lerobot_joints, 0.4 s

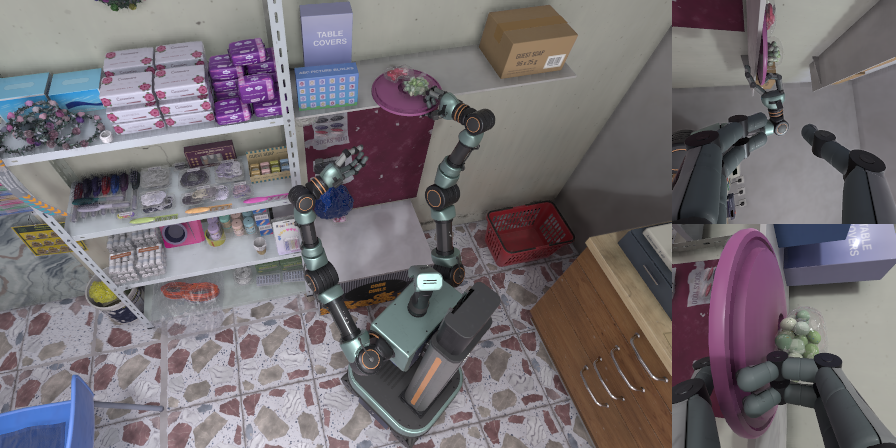R joints 143 16 44 3 -105 -13, 448 -416 1333, 99 -8 -15, 15 -2 99, 26, tips 0 -64 145, 12 -21 97, -12 -21 97. L joints 111 -12 50 97 -69 155, 438 -99 1289, -18 -94 30, 0 31 95, 36, tips 0 27 145, 12 -26 146, -12 -26 146. Torso joints 246. Camera -185 638 2286, 40 -40 -82, -71 -70 0
{"right_j1.pos": 143.3, "right_j2.pos": 16.2, "right_j3.pos": 43.8, "right_j4.pos": 3.1, "right_j5.pos": -105.4, "right_j6.pos": -12.5, "right_grip.pos": 21, "right_thumb_x.pos": 0.0, "right_thumb_y.pos": -64.0, "right_thumb_z.pos": 145.2, "right_index_x.pos": 11.5, "right_index_y.pos": -21.1, "right_index_z.pos": 97.2, "right_middle_x.pos": -11.5, "right_middle_y.pos": -20.9, "right_middle_z.pos": 97.4, "left_j1.pos": 110.6, "left_j2.pos": -12.4, "left_j3.pos": 50.4, "left_j4.pos": 97.1, "left_j5.pos": -69.3, "left_j6.pos": 155.5, "left_grip.pos": 29, "left_thumb_x.pos": 0.0, "left_thumb_y.pos": 27.4, "left_thumb_z.pos": 145.1, "left_index_x.pos": 11.5, "left_index_y.pos": -25.8, "left_index_z.pos": 146.2, "left_middle_x.pos": -11.5, "left_middle_y.pos": -25.6, "left_middle_z.pos": 146.3, "t1.pos": 245.8}

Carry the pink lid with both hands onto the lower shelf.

{"right_j1.pos": 143.2, "right_j2.pos": 16.1, "right_j3.pos": 41.0, "right_j4.pos": 3.2, "right_j5.pos": -101.5, "right_j6.pos": -12.6, "right_grip.pos": 20, "right_thumb_x.pos": 0.0, "right_thumb_y.pos": -64.4, "right_thumb_z.pos": 145.1, "right_index_x.pos": 11.5, "right_index_y.pos": -22.5, "right_index_z.pos": 97.7, "right_middle_x.pos": -11.5, "right_middle_y.pos": -21.7, "right_middle_z.pos": 97.6, "left_j1.pos": 110.6, "left_j2.pos": -12.4, "left_j3.pos": 50.3, "left_j4.pos": 97.2, "left_j5.pos": -69.3, "left_j6.pos": 155.4, "left_grip.pos": 28, "left_thumb_x.pos": 0.0, "left_thumb_y.pos": 27.8, "left_thumb_z.pos": 145.2, "left_index_x.pos": 11.5, "left_index_y.pos": -26.1, "left_index_z.pos": 146.1, "left_middle_x.pos": -11.5, "left_middle_y.pos": -26.6, "left_middle_z.pos": 146.3, "t1.pos": 245.8}
